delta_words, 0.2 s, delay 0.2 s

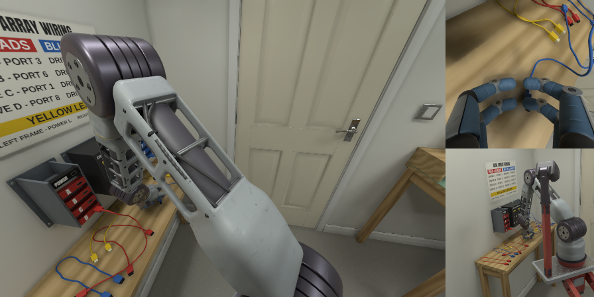R -316 571 513, -7 80 59, 82 -29 49, 10, tips 18 -13 131, 18 13 130, -18 12 130, -18 -13 130. Base. Camera 1414, 0 51 86, 100 0 0

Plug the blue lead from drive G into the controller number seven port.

R right 7 down 6 away 5 tipnear 2 ccw 3 tipleft 4 open 1t500499500i500500500m500504503r500500500 B500500500
